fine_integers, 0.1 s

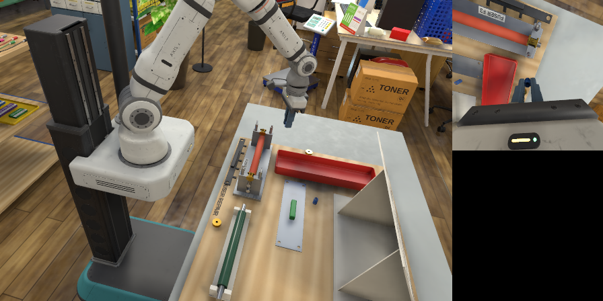R 491 246 142, 0 0 -100, -37 93 0, 12. Base. Camera 439 -695 733, -13 77 -63, 97 23 7
49071,24564,14239,5865,-30856,-72,1177,0,0,0

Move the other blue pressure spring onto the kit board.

52989,25191,10915,5882,-30930,-74,877,3,1,0
